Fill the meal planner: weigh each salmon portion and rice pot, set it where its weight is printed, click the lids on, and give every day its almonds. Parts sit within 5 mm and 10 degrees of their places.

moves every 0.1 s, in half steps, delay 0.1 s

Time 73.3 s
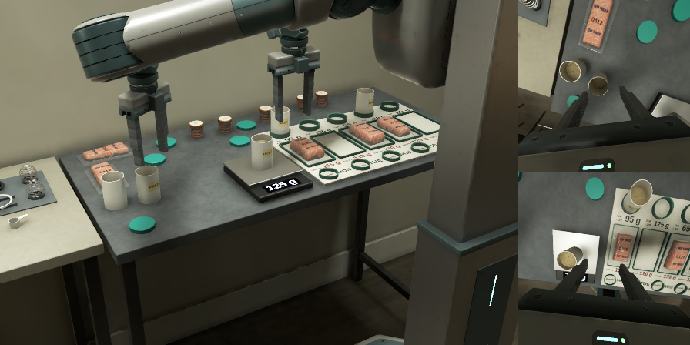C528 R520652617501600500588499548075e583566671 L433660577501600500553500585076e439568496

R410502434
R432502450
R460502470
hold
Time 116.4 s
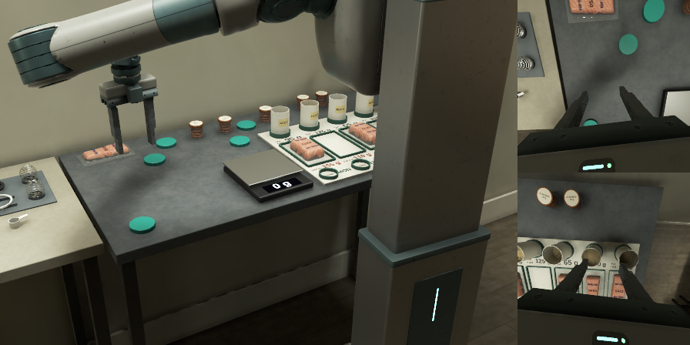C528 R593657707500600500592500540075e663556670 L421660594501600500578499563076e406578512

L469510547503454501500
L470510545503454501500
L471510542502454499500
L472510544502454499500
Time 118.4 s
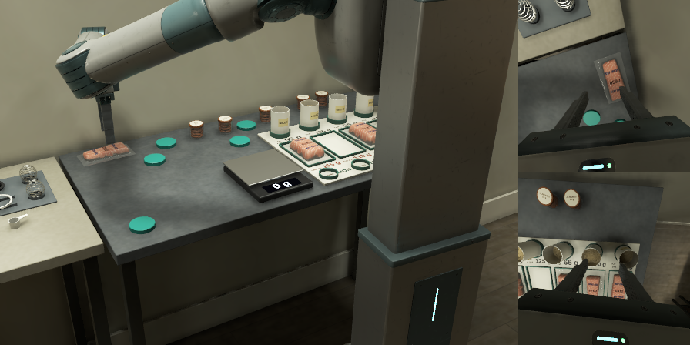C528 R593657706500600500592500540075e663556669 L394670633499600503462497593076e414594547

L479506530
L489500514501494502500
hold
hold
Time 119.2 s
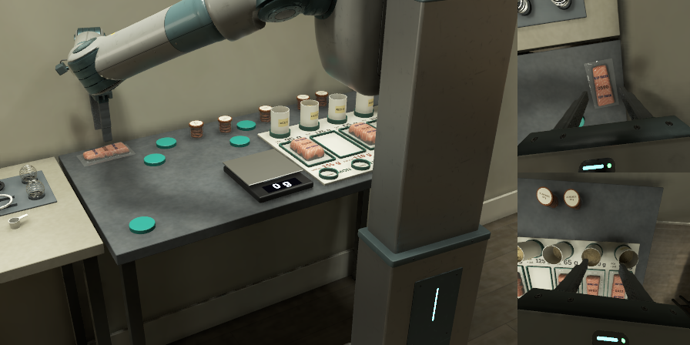C528 R594657706500600500592500540075e663556669 L390674639498600504451496587076e417595556

L501574497500494500500
L501570497
L501552497
L503528496
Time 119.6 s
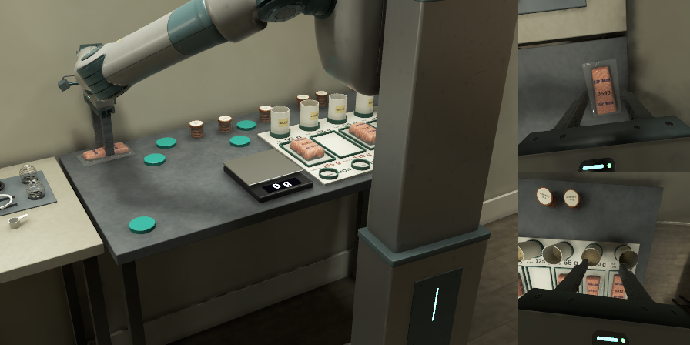C528 R593657707500600500592500540075e663556669 L390685639499600503449497586076e421600558

hold
L501502497
hold
L502498499500500500460
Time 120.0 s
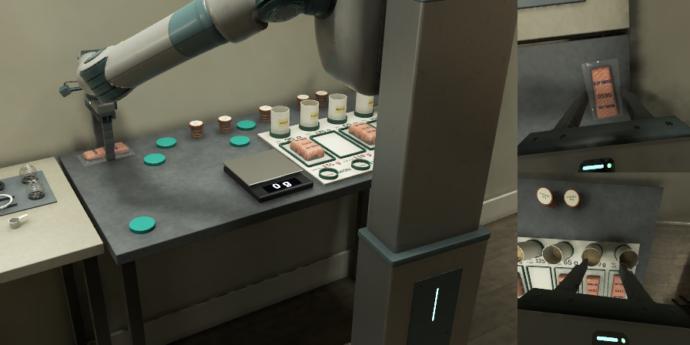C528 R593657706500600500592500540075e663556669 L390687639498600503449496586076e421601558

L502496499500500500460
L501496497500500500460
hold
hold
hold
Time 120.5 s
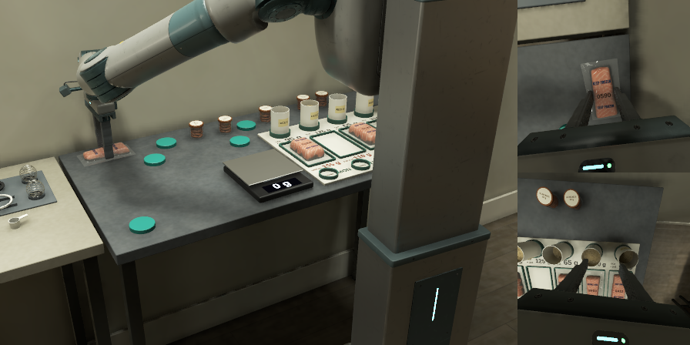C528 R593657706500600500592500540075e663556669 L390687639498600503449496586049e421601558

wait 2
L502496499
L502484499
L505470497
L523456492500504500500e484482485
L545450483500508500500
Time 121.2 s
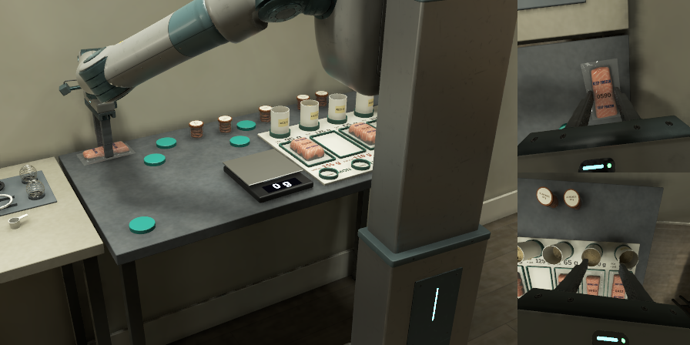C528 R593657707500600500592500540075e663556669 L390684639498600503449496586049e420599557

L578448473500520500500
L605452464497530499500
L616460461499538498500
L618468460497544499500
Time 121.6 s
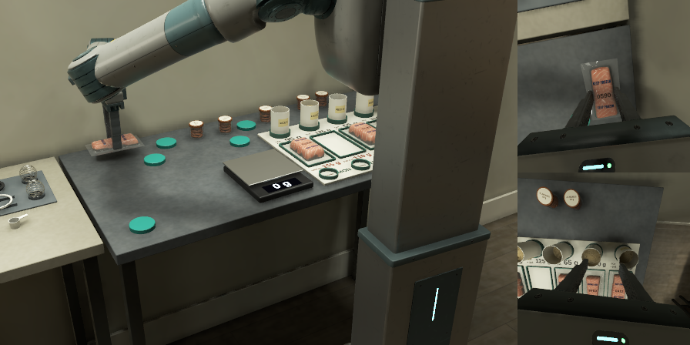C528 R593657706500600500592500540075e663556669 L402676635498600503460496591049e416598548

L613476463496546497500
L607480465496546497500
L601482466498546496500
L598484468499546498500
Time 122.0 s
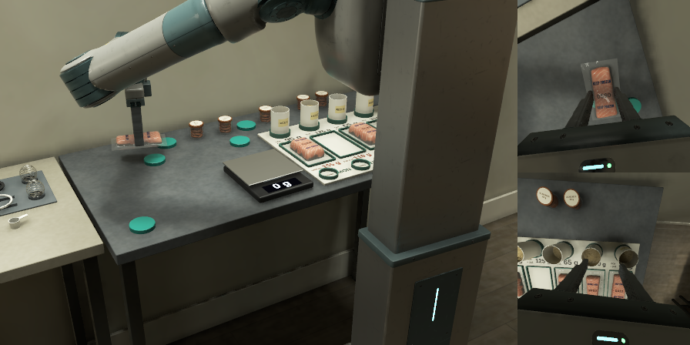C528 R594657706500600500592500540075e663556669 L420672630499600503484497599049e415598542

L594486469499546498500
L591488469497546499500e500500500
L589488469497546499500e501498506
L588488470497546499500
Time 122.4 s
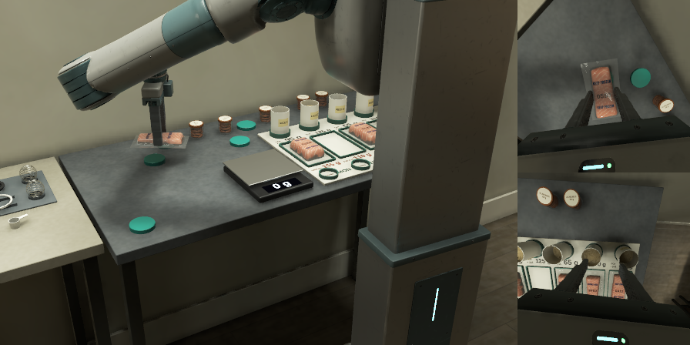C528 R594657706500600500592500540075e663556669 L436671625499600502510498599049e415598541

L588490470497546499500
L588492470499546498500
L588494470500546500500
L588494470500546500500
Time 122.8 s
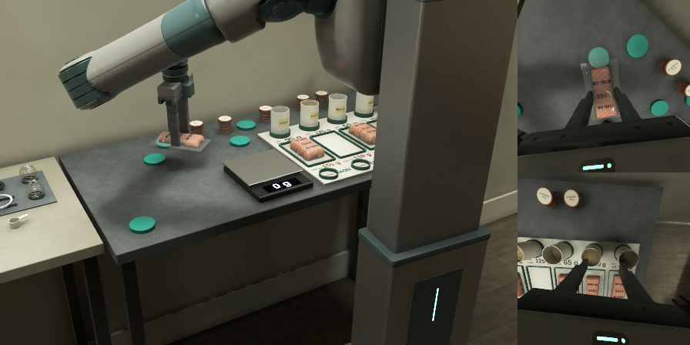C528 R594657707500600500592500540075e663556670 L450669621500600502536498593049e415599542

L591494469498546501500
L594494469497546499500
L596496469497546499500
L599498467498546501500
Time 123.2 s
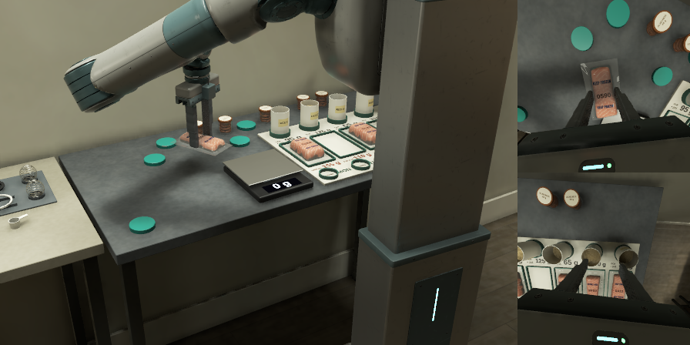C528 R594657706500600500592500540075e663556670 L465669616500600501559499581049e418602545

L607502464498546501500
L612504461500546500500
L620512459500544500500
L622518459500540500500e550544551
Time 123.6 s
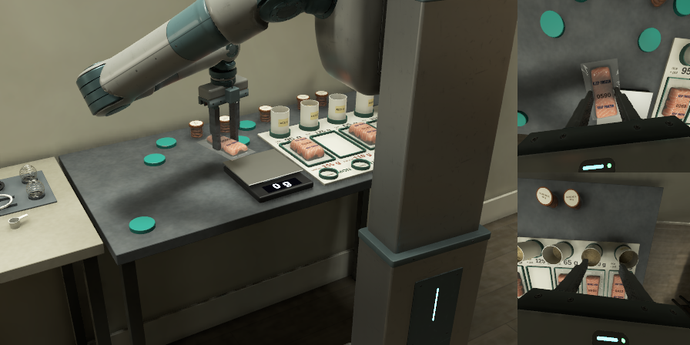C528 R594657707500600500592500540075e663556670 L480669612500600501576500565049e421606550

L607530465498530501500
L582538473
L551542483499508498500
L524540489
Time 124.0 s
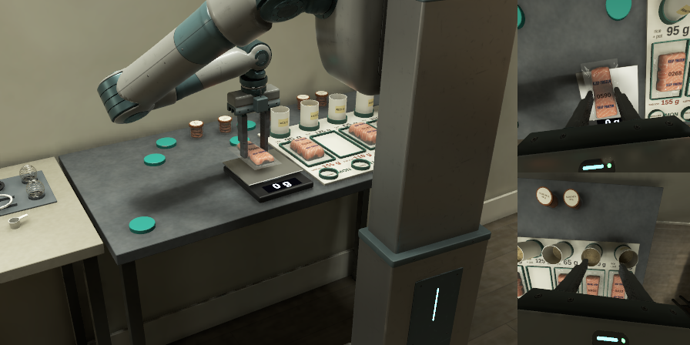C528 R594657707500600500592500540075e663556670 L499674606499600500587501549049e431615557

L508526494
L500514496500500500527
hold
hold
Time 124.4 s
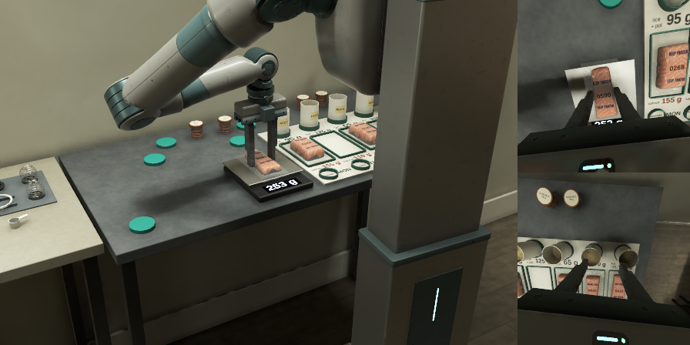C528 R594657706500600500592500540075e663556670 L501679605500600500587500549076e432617556

hold
hold
L499498498
L499496498
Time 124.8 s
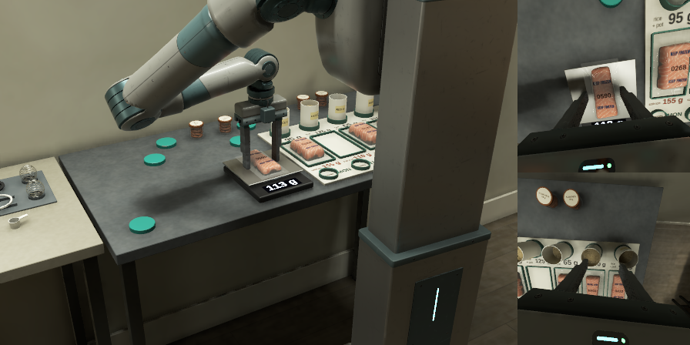C528 R594657707500600500592500540075e663556670 L501679605500600500587500549076e432617556

L499488498
L499478498
L499464498
L499456498
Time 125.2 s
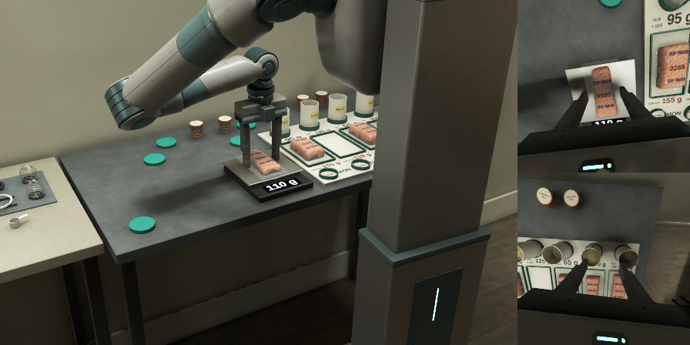C528 R594657707500600500592500540075e663556670 L501677605500600500587500549076e432616557

L501456497
L501466497
L501478497
hold
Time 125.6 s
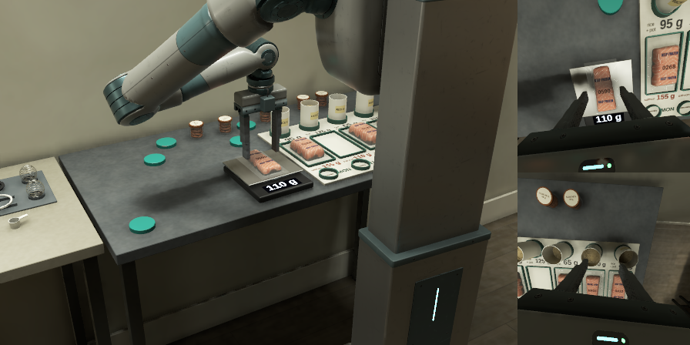C528 R594657707500600500592500540075e663556670 L501671605500600500587500549076e431614559

L499496498
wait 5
L498498496
hold
hold
L499518498
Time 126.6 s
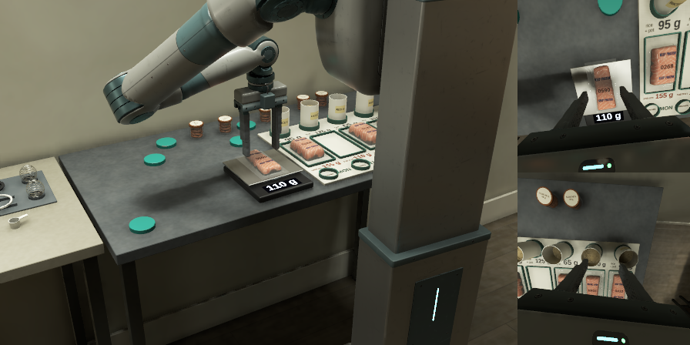C528 R594657707500600500592500540075e663556670 L501670605500600500587500549076e431614559

L500538500
L502550499
L501546497
L501530497502500499500
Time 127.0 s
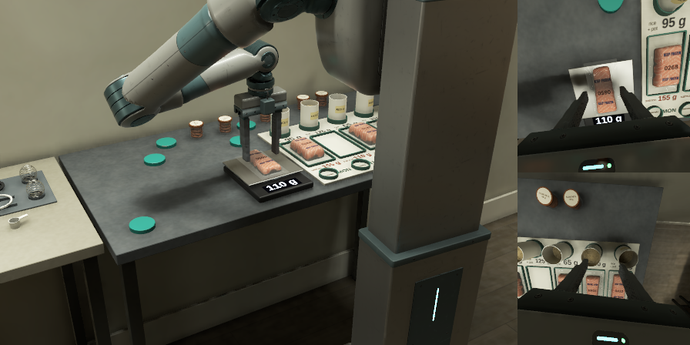C528 R594657707500600500592500540075e663556670 L501676605500600500587501549076e432616557

hold
L499504498
hold
hold
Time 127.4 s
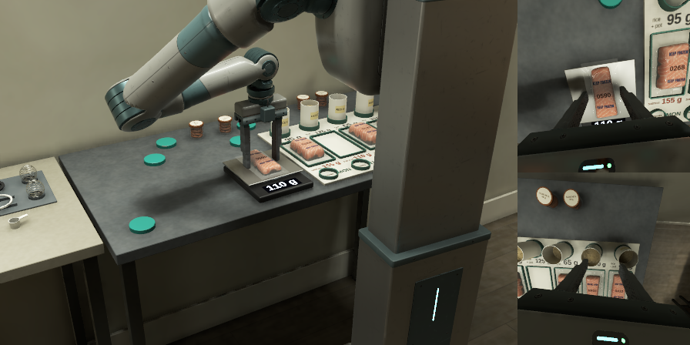C528 R594657707500600500592500540075e663556670 L501679605500600500587500549076e432617556

L499498498500500500460
L499498498500500500460
L499498498500500500471
hold
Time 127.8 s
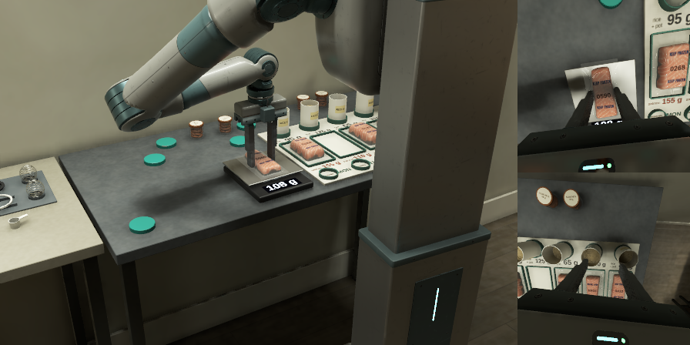C528 R594657707500600500592500540075e663556670 L501679605500600500587500549049e432617556

hold
hold
hold
hold
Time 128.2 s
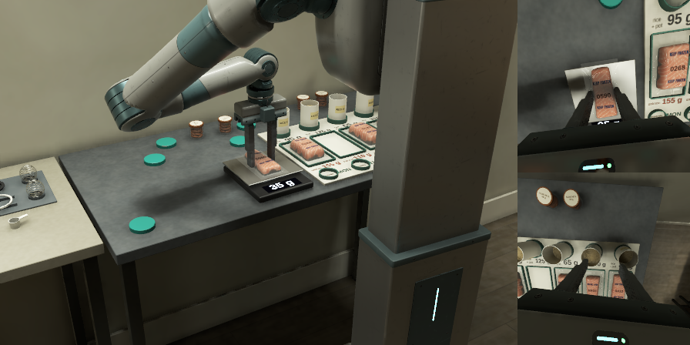C528 R594657707500600500592500540075e663556670 L501679606500600500587500549049e432617556

L501496497
L501486497
L502476499
L514466507e505490529
